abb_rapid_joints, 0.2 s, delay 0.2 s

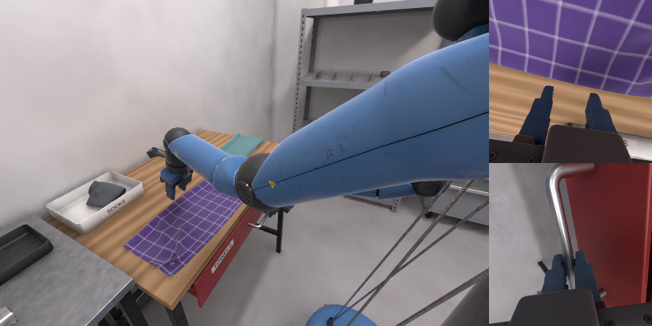R joints -3 -12 94 -2 -53 -87, 460 -203 754, 49 0 -87, 87 0 49, 14. L joints -19 42 50 -2 -70 -162, 716 0 911, 36 -9 -93, 5 100 -7, 42. Torso joints 726. Base. Camera 212 407 1361, 43 -75 -50, -88 -48 -4
T_ROB_R: MoveAbsJ [-2.7,-12.2,94.4,-1.8,-52.5,-86.8], vmax, fine, tool0;
T_ROB_R: g_MoveTo 14.2;
T_ROB_L: MoveAbsJ [-19.4,41.9,50.1,-2.2,-70.4,-162.3], vmax, fine, tool0;
T_ROB_L: g_MoveTo 41.7;
Set_torso [726.4];
Set_base [0.0,0.0,0.0];

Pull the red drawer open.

T_ROB_R: MoveAbsJ [-3.2,-20.5,102.4,-1.7,-58.3,-86.5], vmax, fine, tool0;
T_ROB_R: g_MoveTo 13.4;
T_ROB_L: MoveAbsJ [-19.5,41.7,50.6,-2.3,-70.6,-162.2], vmax, fine, tool0;
Set_base [-0.2,0.0,0.0];
